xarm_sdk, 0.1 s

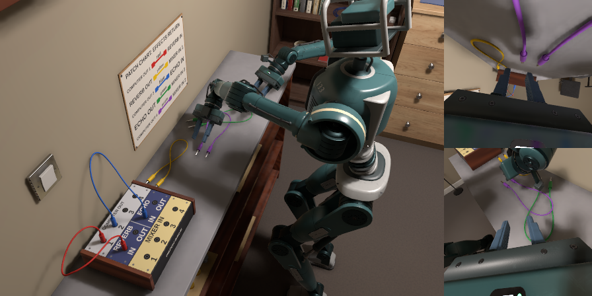R 389 -133 114, 40 71 -58, 87 -49 0, 36. L 525 110 52, 8 82 -57, -100 9 -1, 32. Base. Camera 20 1129 1078, 27 -67 -69, -93 -37 -1
right.set_servo_cartesian([388.7, -133.1, 113.8, -179.8, -54.5, 60.2])
right.set_gripper_position(275)
left.set_servo_cartesian([524.7, 109.6, 51.9, -178.7, 55.0, -93.9])
left.set_gripper_position(244)
base.move(0.0, 0.0, 0.0)

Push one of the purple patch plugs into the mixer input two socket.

right.set_servo_cartesian([388.7, -133.0, 113.9, -179.8, -54.5, 60.2])
left.set_servo_cartesian([523.9, 111.4, 44.9, -178.7, 54.9, -93.9])
base.move(-0.1, 0.1, 0.0)
